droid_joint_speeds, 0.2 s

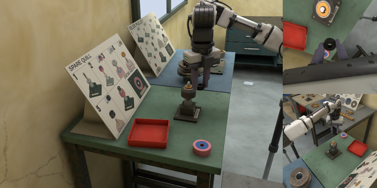R joints 27 110 -79 102 112 -96 -32, 657 223 166, 0 0 -100, -94 -35 0, 30. Torso joints 587. Camera 820 976 545, 4 -88 -47, -100 -2 -6

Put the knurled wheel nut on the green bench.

[-0.06, 0.04, -0.08, -0.01, 0.03, 0.08, 0.77, 1.00, 0.000]
